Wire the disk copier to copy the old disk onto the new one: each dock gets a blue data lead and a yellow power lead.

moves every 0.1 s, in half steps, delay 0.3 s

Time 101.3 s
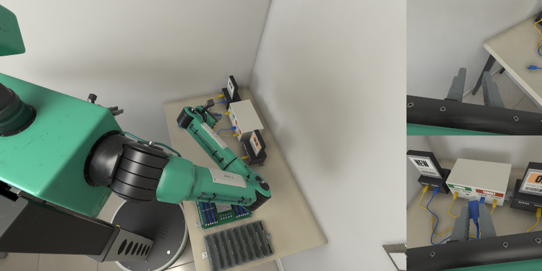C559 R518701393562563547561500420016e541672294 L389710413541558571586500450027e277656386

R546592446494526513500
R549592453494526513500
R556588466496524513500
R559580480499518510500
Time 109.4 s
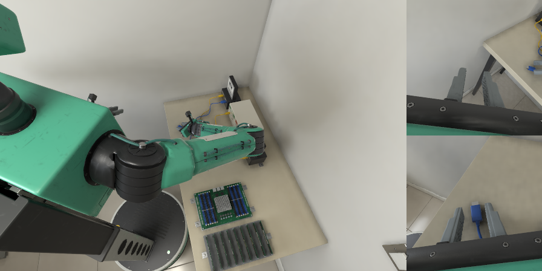C559 R462753417440561552565501576035e538656336 L389710413541558571586500450027e277656386

hold
R498508499501502498465
hold
hold
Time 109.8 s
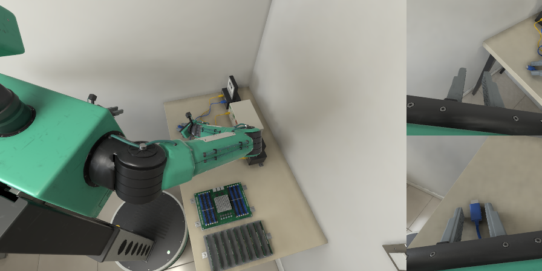C559 R462754417439560551565501576035e538656337 L389710413541558571586500450027e277656386

hold
hold
hold
R505488504499506496500
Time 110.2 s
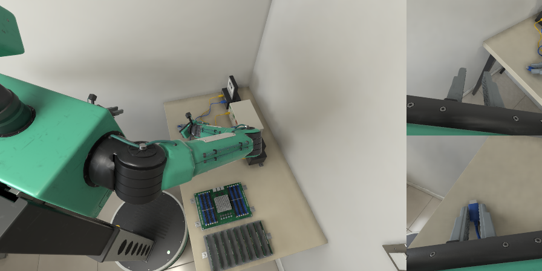C559 R462754417439560551565501576016e538656336 L389710413541558571586500450027e277656386

R513470504497514495500
R519460506495524496500
R523464501494532494500
R525466500494536494500e512520451
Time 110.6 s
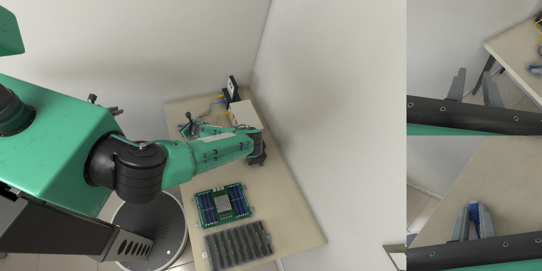C559 R463753417442561553567500574016e538656336 L389710414541558571586500450027e277656386

R527470501493536496500e506526451
R533474503491536495500e503524459
R537476504491536495500
R539480505493536496500
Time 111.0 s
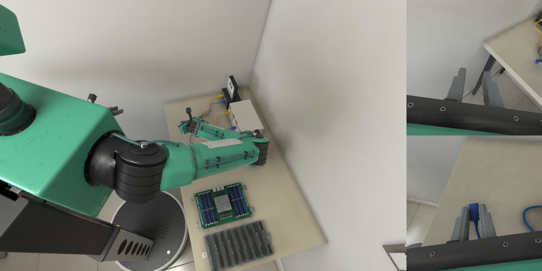C559 R468746418458567561583500556016e542656328 L389710413541558571586500450027e277656386

R539482503494536498500
R542486501494538498500
R544488502494538498500
R544490502496538499500
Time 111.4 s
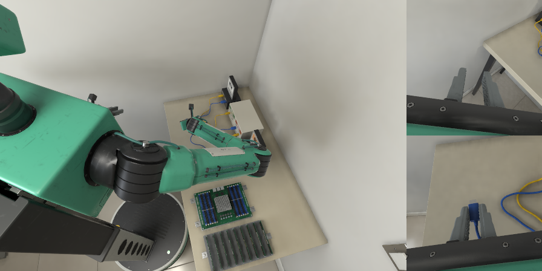C559 R476741420477572566594500533016e543661320 L389710413541558571586500450027e277656386

R543492504496536499500
R544496502496536499500
R546496503498538499500
R544498500500538500500
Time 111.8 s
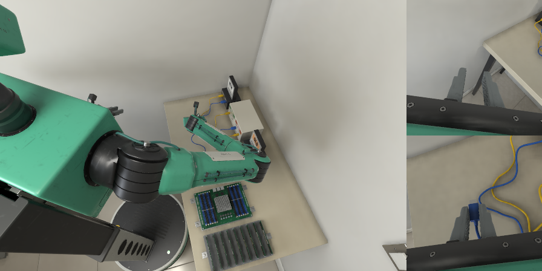C559 R485739421496575567600500506016e542664316 L389710413541558571586500450027e277656386

R544500500500538500500
R544498502503536499500
R544498502503536499500
R544498500503538499500
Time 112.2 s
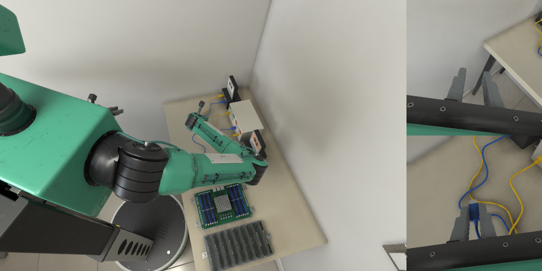C559 R495739422514576564598500478016e540667315 L389710413541558571586500450027e277656386

R544498500505538497500
R542500499506536496500
R542500499506536496500
R542500499506536496500
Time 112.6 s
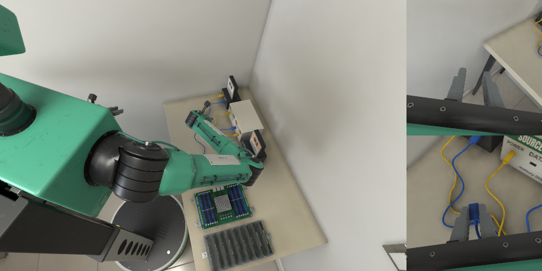C559 R505739423532575559588500452016e537670316 L389710413541558571586500450027e277656386

R542500499506536494500
R542502499506538494500
R541504497504538493500
R541504497505536491500
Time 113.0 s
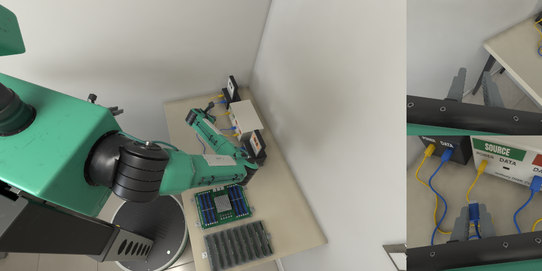C559 R514739423549571551572500431016e533674317 L389710413541558571586500450027e277656386

R540506499505534491500
R539510498505534491500
R537512498505536491500
R534518499503530491500
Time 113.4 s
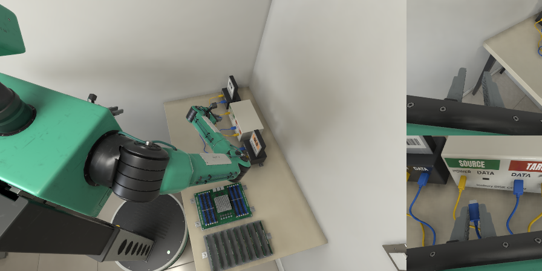C559 R523741423565566538550500414016e528678321 L389710413541558571586500450027e277656386

R529520501503522492500
R517514499
hold
R501498496500500500500
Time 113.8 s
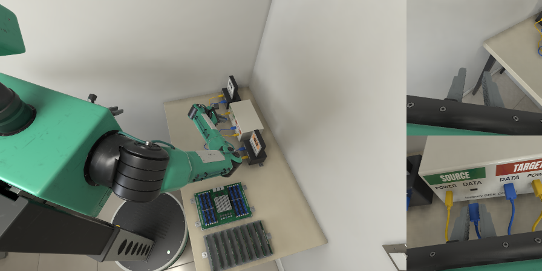C559 R531744424576561523529500404016e521680328 L389710413541558571586500450027e277656386

hold
hold
R508498501
R520498504500502500500
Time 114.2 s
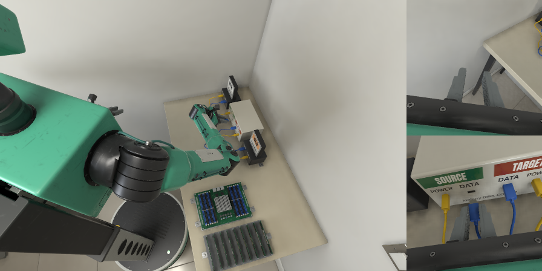C559 R532746424577560521526500403016e519681329 L389710413541558571586500450027e277656386

R522498503
R515498501
R513498500
R512498502
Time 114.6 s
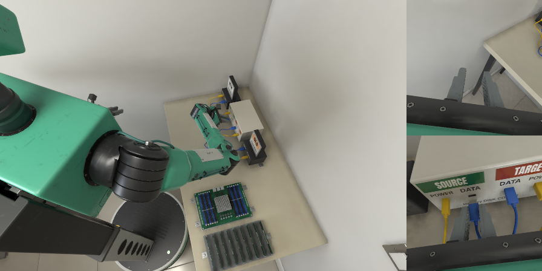C559 R535746425577560520525500403016e519681330 L389710413541558571586500450027e277656386

R512498502
R516498501
R520498503
R525498502
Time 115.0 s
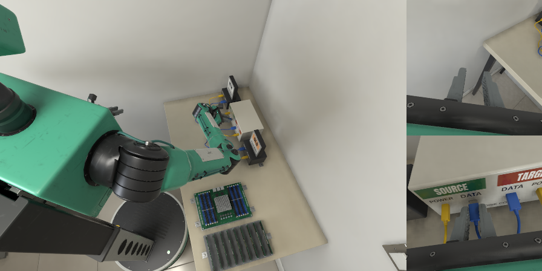C559 R537746425577560520525500403016e520680330 L389710413541558571586500450027e277656386

R525498502
hold
R509498499
R501498496
